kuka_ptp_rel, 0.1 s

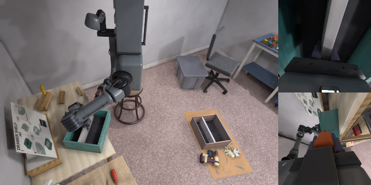R joints 30 50 -114 86 50 39 140, 300 -131 970, 38 92 0, 1 0 -100, 46. L joints 78 41 -123 111 -54 -22 -123, 345 214 949, 0 0 -100, -99 14 0, 24. Torso joints 786. Base. Camera -13 1000 2222, -5 -69 -72, -100 2 5

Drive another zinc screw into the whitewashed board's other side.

R: GRIP(36.4)
L: GRIP(0.0)
